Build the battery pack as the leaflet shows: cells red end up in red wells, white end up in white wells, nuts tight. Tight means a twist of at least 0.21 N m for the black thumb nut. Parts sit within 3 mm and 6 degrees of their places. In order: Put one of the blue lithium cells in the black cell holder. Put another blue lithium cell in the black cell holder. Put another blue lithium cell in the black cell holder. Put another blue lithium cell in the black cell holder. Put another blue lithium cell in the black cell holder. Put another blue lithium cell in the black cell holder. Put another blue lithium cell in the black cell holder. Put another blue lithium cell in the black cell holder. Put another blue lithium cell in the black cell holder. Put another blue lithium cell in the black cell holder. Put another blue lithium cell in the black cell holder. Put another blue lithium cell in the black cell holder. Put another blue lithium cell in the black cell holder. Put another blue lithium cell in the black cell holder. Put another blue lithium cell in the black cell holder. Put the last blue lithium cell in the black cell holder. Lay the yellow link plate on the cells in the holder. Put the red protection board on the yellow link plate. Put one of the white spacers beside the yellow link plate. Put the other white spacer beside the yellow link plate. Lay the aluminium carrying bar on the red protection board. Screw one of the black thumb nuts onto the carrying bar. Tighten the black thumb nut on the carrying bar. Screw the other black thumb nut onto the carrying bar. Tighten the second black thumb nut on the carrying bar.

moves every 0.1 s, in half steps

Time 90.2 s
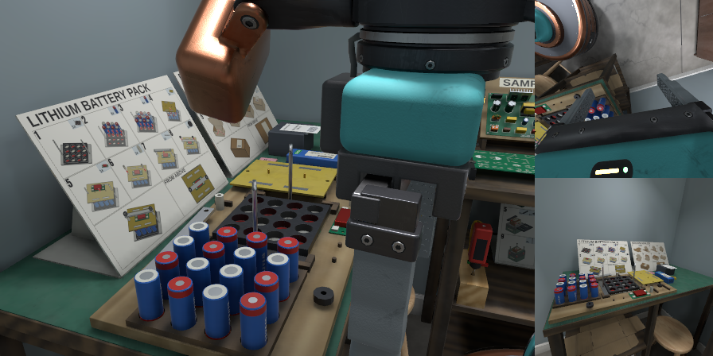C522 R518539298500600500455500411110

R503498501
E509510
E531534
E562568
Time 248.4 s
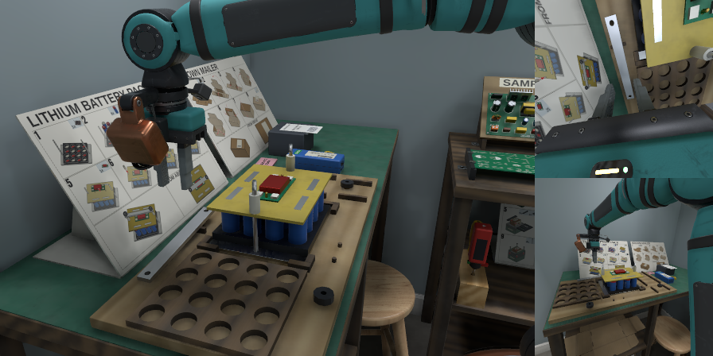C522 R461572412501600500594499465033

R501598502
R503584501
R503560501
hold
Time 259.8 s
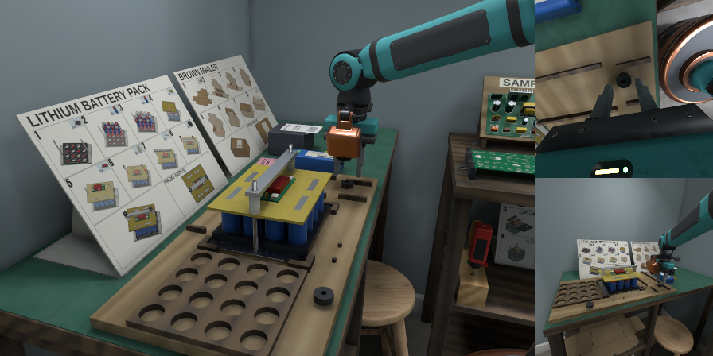C522 R547592475500600500594500466039

R499544498
R499528498
hold
hold
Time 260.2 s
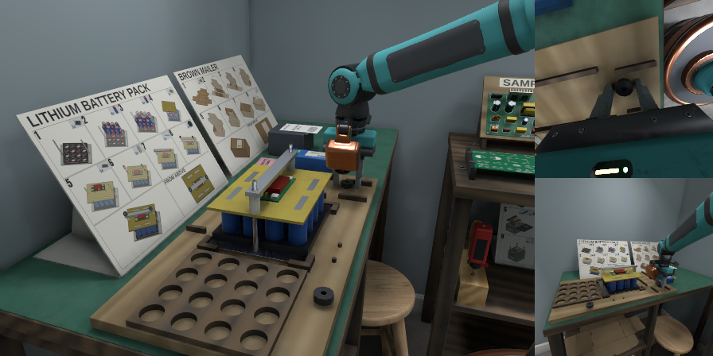C522 R546598475500600500594500466039

R502498499500500500480
hold
hold
hold
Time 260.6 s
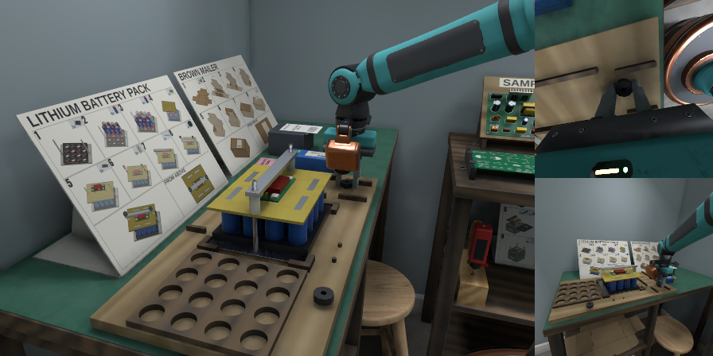C522 R546598475500600500594500466027

R501494497
R501476497
R501454497
R499434498
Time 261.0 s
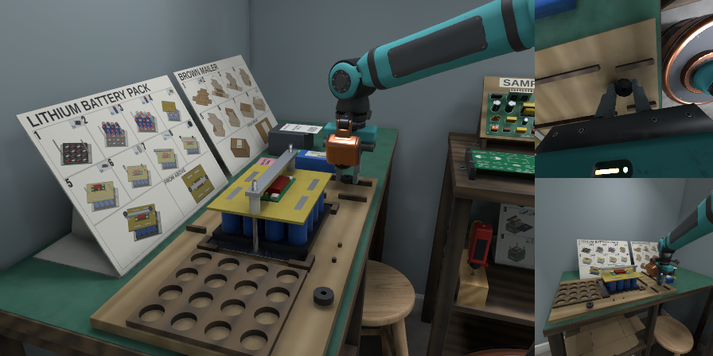C522 R546595475500600500594500466027

R496420495500496500500
R482402485500492500500
R465390474500484500500
R444392460500474500500
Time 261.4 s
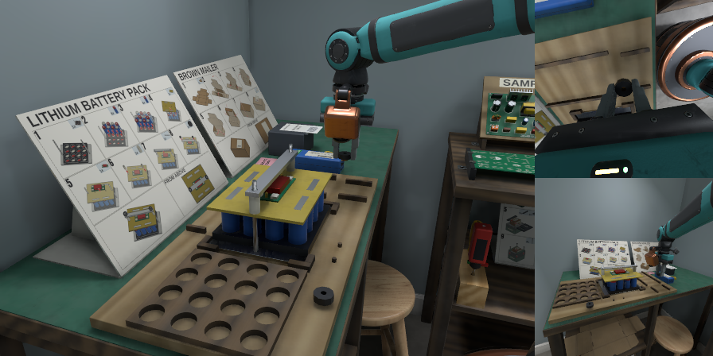C522 R543577472500600500596500471027

R425402449500466500500
R408418438500460500500
R399432432500456500500
R396440430500454500500
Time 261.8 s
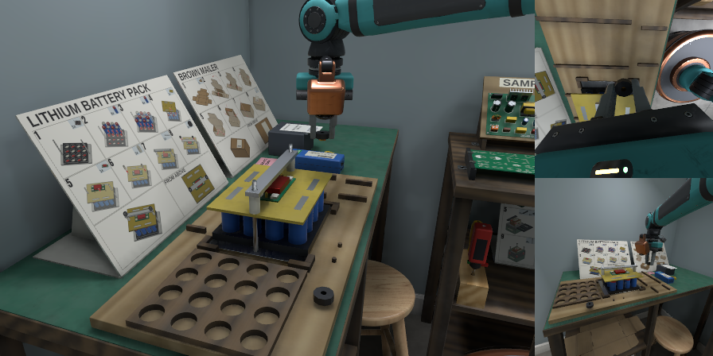C522 R527564462501600501600499494027

R399446431498456502500
R415462440498462502500
R438482455498466502500
R464496472500448502500
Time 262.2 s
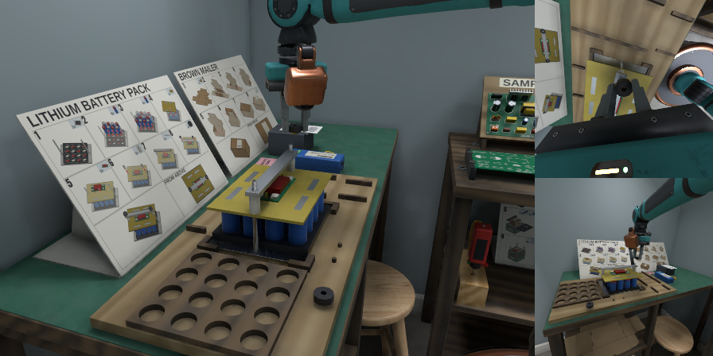C522 R513558453500600500599500517027

R484498488500424500500
R497498495500406500500
R500498500500404500500
R502500501500430500500
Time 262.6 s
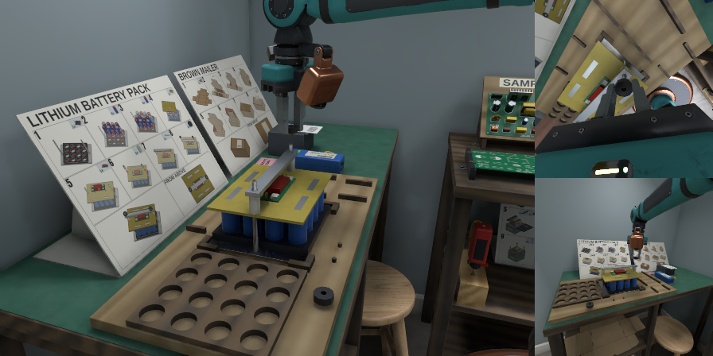C522 R512558452500600500577500564027

hold
hold
R501498499
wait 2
R501500499
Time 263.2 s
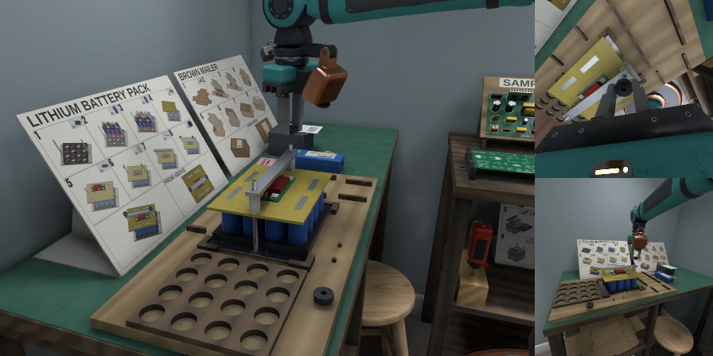C522 R512558452500600500570500571027

R501504499
R501508499
R503510500
R503512500
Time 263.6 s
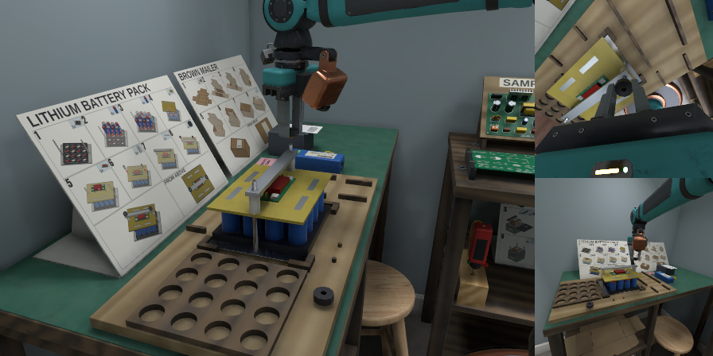C522 R512560452500600500570500571027

R504512499
R503512497
R503510497
R501510499
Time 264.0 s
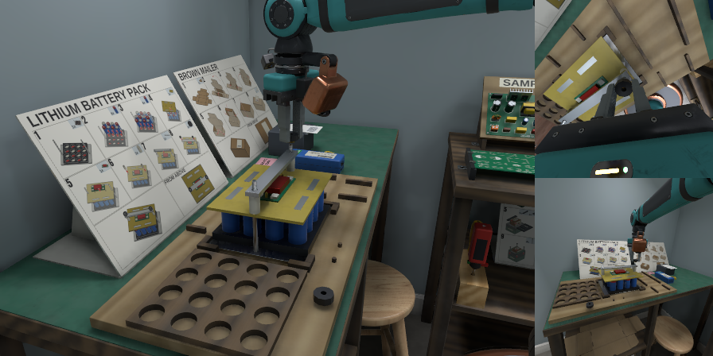C522 R512562452500600500570500571027

R501512499
R503512500
R503512500
R501512499
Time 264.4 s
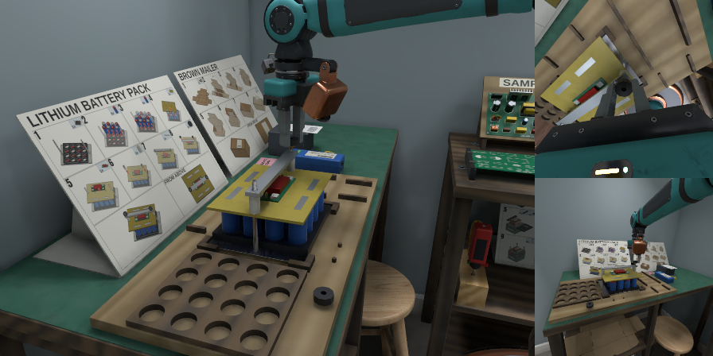C522 R512565452500600500570500571027

R501512499
R501508499
hold
R500500500
hold
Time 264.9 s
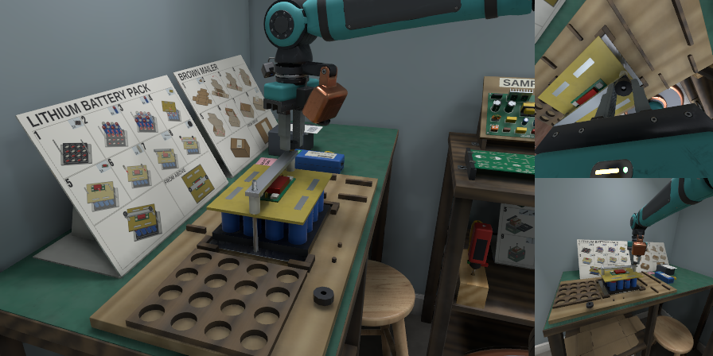C522 R512566452500600500570500571027

hold
R500500500501546501490
R500500500501592501500
R500500500501628501500
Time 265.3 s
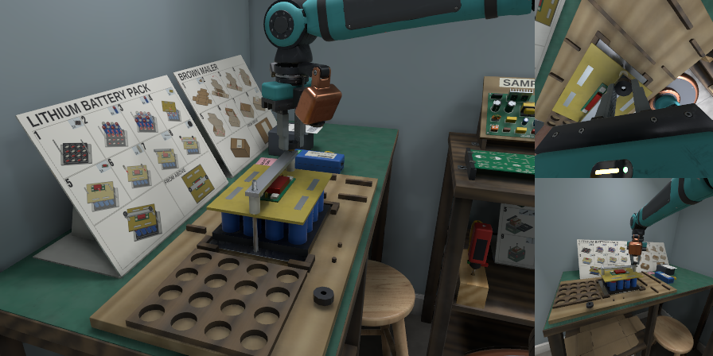C522 R512566452500600500584500555027

R500500500502638501500
R500498500502642501500
R500498500500642500500
R502498500500642502500
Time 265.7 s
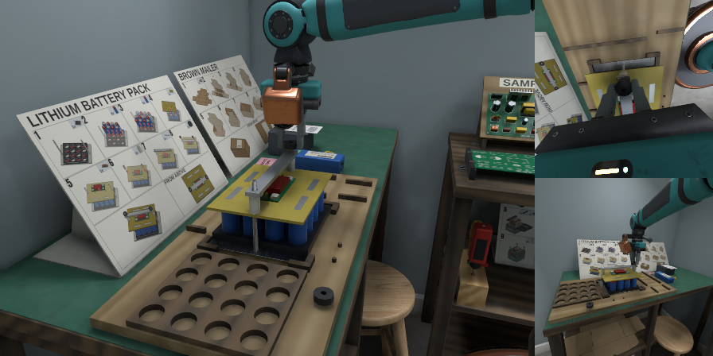C522 R512566452500600500594500466027

R502498500500640502500
R503498501500642500500
R503498500500642500500
R503498500500642500500
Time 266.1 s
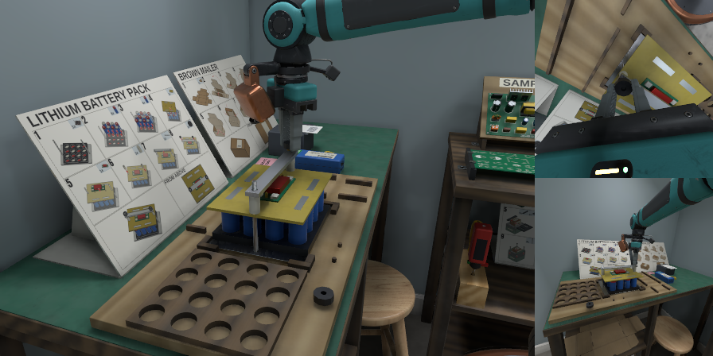C522 R512566452500600500548500412027

R503498499500640500500
R504498499500640500500
R504498498500642500500
R504498500500642500500
